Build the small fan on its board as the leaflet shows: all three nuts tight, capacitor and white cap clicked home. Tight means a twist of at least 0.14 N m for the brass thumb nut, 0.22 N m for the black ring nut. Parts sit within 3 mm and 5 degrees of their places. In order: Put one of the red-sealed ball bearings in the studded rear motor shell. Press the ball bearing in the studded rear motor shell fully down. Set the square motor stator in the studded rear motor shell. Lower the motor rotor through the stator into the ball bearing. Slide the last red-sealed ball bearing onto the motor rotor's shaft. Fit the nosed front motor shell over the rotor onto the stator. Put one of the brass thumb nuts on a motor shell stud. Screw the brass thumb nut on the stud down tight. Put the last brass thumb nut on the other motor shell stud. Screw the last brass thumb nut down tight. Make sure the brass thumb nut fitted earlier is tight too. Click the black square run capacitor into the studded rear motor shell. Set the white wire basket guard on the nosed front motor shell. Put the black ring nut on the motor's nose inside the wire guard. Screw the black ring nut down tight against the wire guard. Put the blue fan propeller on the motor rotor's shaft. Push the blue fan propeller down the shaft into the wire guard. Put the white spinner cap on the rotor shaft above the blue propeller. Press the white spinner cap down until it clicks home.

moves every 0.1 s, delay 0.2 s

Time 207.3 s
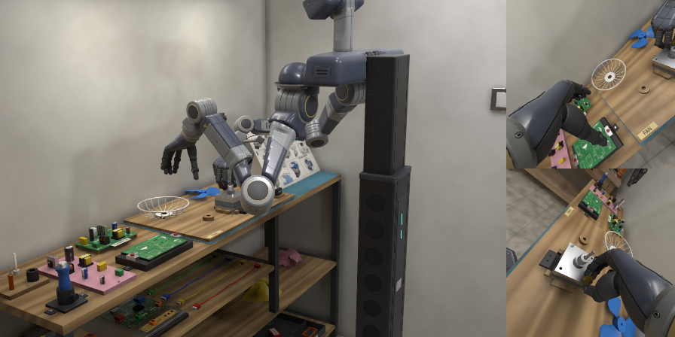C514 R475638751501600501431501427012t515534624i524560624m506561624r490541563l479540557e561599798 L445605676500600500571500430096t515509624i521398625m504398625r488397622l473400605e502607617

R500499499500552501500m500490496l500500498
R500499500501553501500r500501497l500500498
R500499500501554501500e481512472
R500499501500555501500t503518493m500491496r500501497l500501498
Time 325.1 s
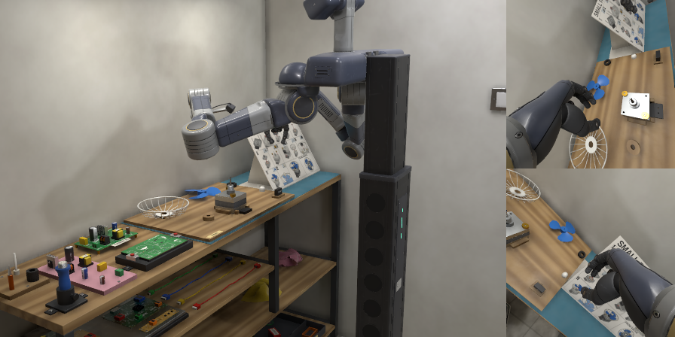C514 R522605796500600500406500534029t515525624i524569625m506569625r490541566l479539559e600610793 L460608736500600500503500400030t515475624i524431625m506431625r490460566l479461559e464573634

L524539522500517500500
L523537521501517500500
L521532518501515500500
L516524513500511501500
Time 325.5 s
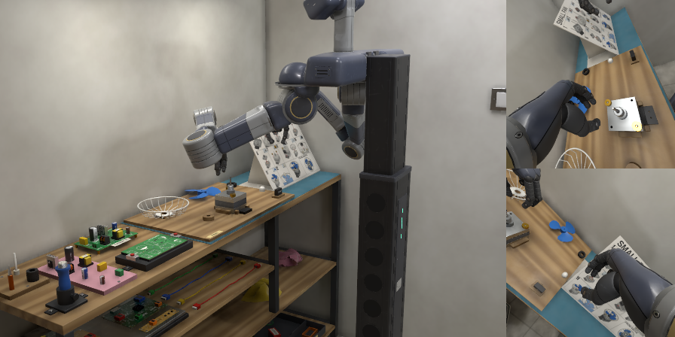C514 R522605796500600500406500534029t515525624i524569625m506569625r490541566l479539559e600610793 L469623745501600499479499402030t515475624i524431625m506431625r490460566l479461559e464580642

L511516509500507501500e500504512
L506507504501503500500
hold
L500499499500500500500
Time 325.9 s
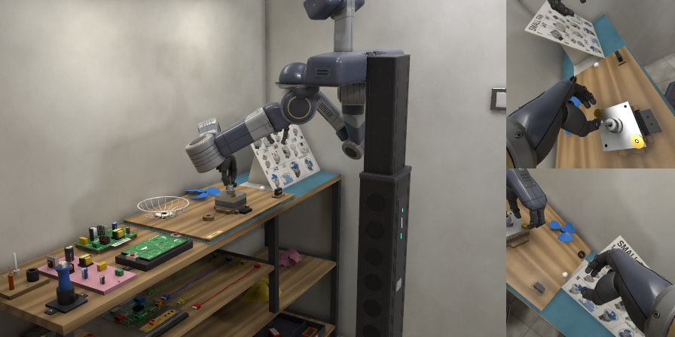C514 R522605796500600500406500534029t515525624i524569625m506569625r490541566l479539559e600610793 L475633751500600500464500407030t515475624i524431625m506431625r490460566l479461559e465585650

hold
hold
hold
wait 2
L500504498
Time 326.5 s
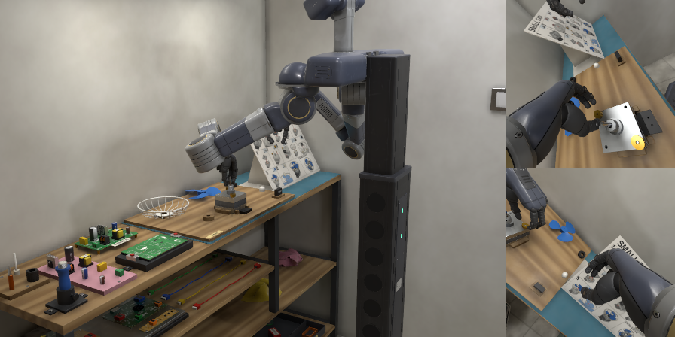C514 R522605796500600500406500534029t515525624i524569625m506569625r490541566l479539559e600610793 L475633751500600499464499407030t515475624i524431625m506431625r490460566l479461559e464585650

L500509499501500500500
L501511499
L501509499
L501504499
